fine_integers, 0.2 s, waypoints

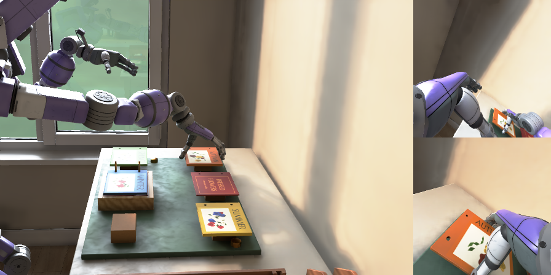R 739 -17 51, 2 0 -100, 99 -15 2, 96, tips 15 -24 117, 21 116 118, 4 117 119, -12 116 117. L 504 267 309, 39 -80 -45, -90 -44 0, 96, tips 15 12 123, 21 -106 124, 4 -106 125, -13 -107 122. Base. Camera 262 -1482 625, 30 90 -31, 95 -30 5
73917,-1655,5080,23712,20338,270,9600,1527,-2351,11716,2097,11595,11811,406,11691,11936,-1249,11579,11653,50413,26696,30929,19397,-12016,11957,9600,1502,1196,12309,2112,-10563,12425,396,-10617,12531,-1257,-10692,12153,0,0,0

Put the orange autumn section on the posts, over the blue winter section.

73995,-1725,4898,23722,20320,314,9600,1527,-2251,11716,2096,11310,12064,406,11091,12236,-1249,11179,11853,50419,26696,30933,19397,-12017,11962,9600,1502,1196,12309,2112,-10563,12425,396,-10617,12531,-1257,-10692,12153,-2,-9,0
